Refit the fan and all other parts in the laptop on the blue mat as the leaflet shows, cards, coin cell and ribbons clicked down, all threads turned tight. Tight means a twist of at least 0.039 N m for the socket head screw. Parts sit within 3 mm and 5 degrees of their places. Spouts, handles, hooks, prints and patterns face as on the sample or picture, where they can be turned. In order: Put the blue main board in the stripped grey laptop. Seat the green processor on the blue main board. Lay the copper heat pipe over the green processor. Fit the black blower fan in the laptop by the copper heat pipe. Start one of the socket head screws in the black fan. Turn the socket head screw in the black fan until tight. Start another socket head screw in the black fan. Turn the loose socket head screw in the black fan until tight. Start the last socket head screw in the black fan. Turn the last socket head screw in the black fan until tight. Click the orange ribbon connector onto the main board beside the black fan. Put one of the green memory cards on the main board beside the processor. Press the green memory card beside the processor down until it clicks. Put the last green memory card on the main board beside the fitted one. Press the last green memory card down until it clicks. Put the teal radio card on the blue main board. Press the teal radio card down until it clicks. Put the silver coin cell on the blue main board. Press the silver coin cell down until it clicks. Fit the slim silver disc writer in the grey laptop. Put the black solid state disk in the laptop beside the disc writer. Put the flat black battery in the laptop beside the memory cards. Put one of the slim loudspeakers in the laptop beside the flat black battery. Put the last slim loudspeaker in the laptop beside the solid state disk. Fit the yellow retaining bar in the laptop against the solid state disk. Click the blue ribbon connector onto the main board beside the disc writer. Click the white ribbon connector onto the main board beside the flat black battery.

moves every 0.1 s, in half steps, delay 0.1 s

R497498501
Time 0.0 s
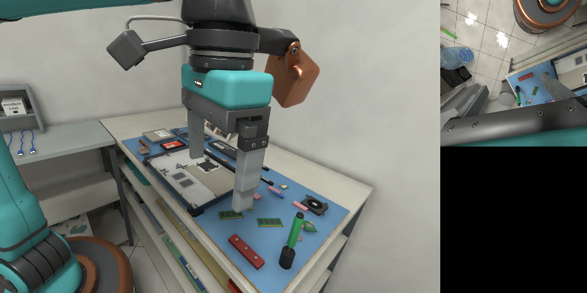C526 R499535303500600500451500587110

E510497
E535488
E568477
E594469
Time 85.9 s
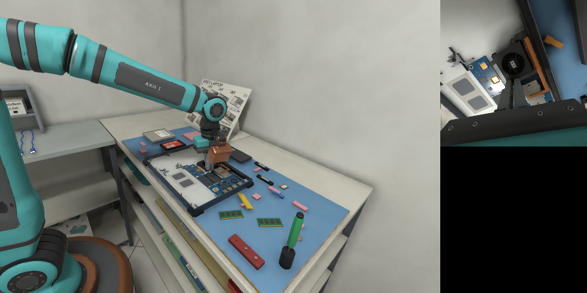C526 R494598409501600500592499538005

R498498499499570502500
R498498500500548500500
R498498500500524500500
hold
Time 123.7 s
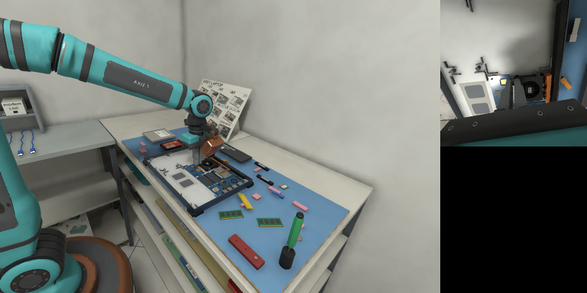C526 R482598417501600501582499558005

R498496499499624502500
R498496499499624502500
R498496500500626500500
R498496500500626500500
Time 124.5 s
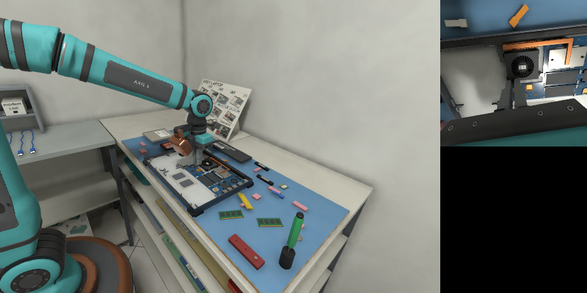C526 R482598417500600500571500430005

hold
hold
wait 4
R499496499500456500510
R499496499500410500508
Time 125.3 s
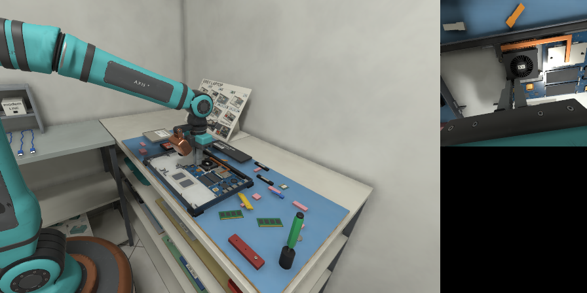C526 R482598417500600500570500429005

R499496498500380500500
R497496499499376498500
R497496499499374498500
R498496498500374498500
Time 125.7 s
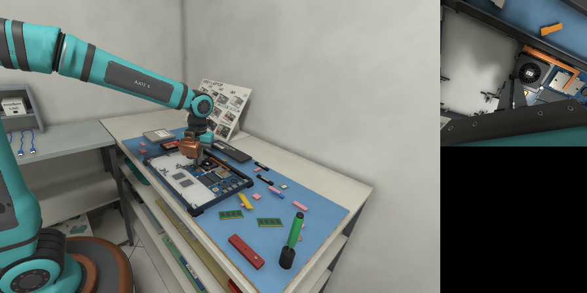C526 R482598417500600500599500487005

R498496498500374500500
R498498499500376500500
R500498500500376500500
R498498499500376500500
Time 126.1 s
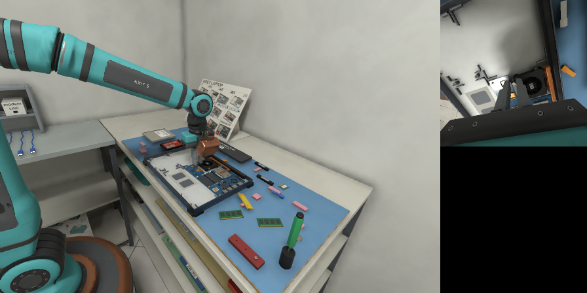C526 R482598417500600500578500563013

R499498498500374500500
R497498499502374499500
R498498499502374499500
R498498498500376500500
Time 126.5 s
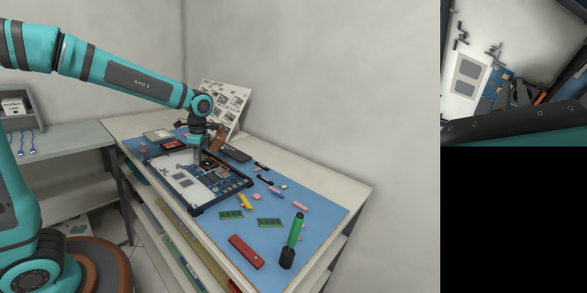C526 R482598417500600500507500600013

R500498500500376500500
R500498500500376500500
R498498499500376500500
R499498499500374500500
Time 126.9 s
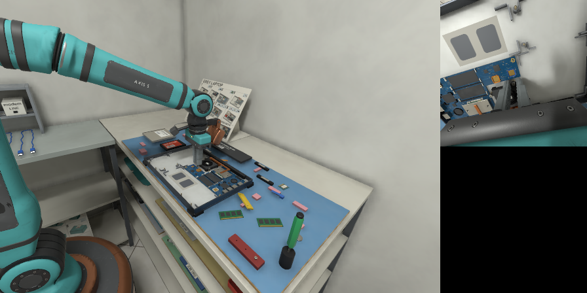C526 R482598417500600500432500574013

R499498498500374500500
R499498498501374502500
R498496498500376502500
R498496500500376500500
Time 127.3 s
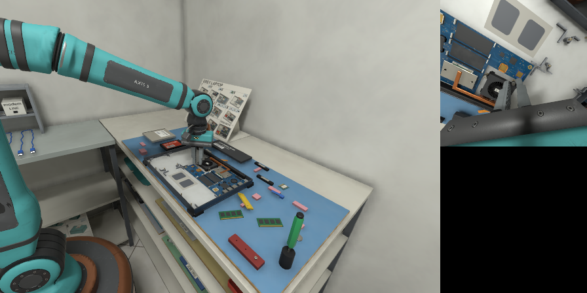C526 R482598417500600500400500501013

R498498500500380500500
R498498499500418500500
R501498498500468500487
R500498500500534500500
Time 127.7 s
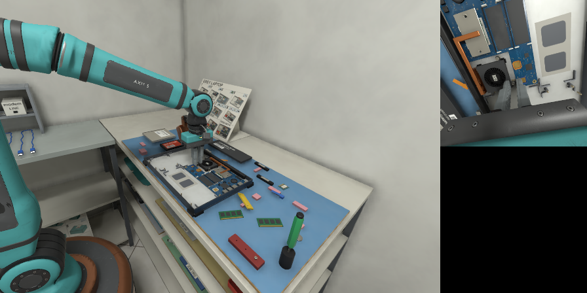C526 R482598417500600500425500434013

R499498499500584500500
R498498499500616500500
R498498499500624500500
R498498499500626500500
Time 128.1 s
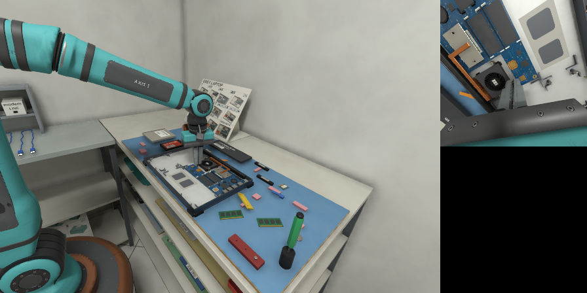C526 R482598417500600500405500469005

R498498500500626500500
R498498498500626498500
R497498499499624498500
R497498499500624500500
